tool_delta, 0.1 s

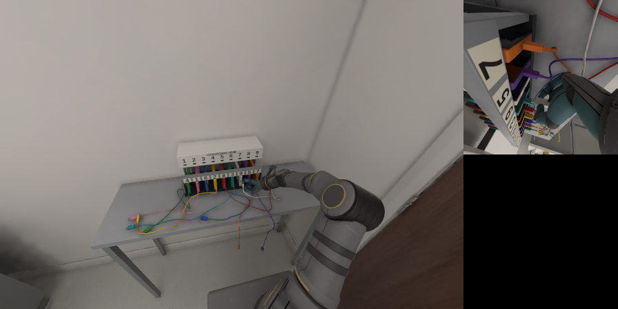R 48 568 535, -91 2 41, -5 99 -15, 1, tips 9 29 90, 16 46 92, 6 37 53. Base. Camera 1504, 0 59 81, 100 0 0

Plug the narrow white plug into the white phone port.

R497470481495491488499t506508497i501495498m500500500 B500500500
